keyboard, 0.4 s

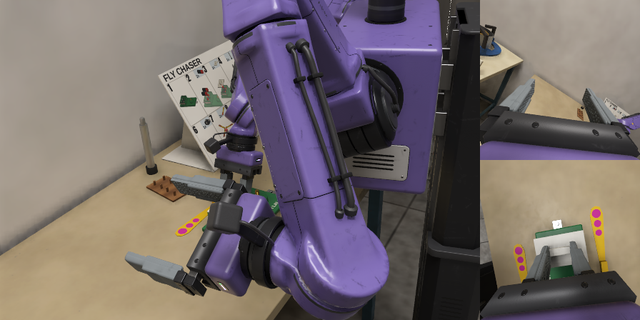R -63 602 904, -21 93 -31, -83 0 55, 39. L -113 321 450, -85 7 52, 45 -43 78, 94. Base. Camera 670, -4 48 88, 100 8 0

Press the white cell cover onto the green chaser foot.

R> d1 f8 x10
